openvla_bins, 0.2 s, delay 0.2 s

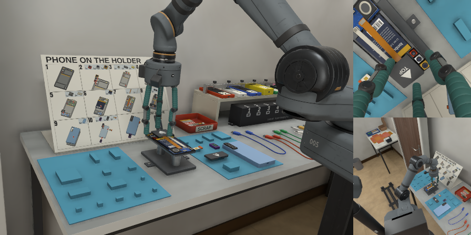R -55 32 907, -10 95 30, -82 9 -56, 62. Base. Camera 390, 10 -95 -30

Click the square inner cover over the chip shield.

134 127 133 128 128 128 60 128 128 128
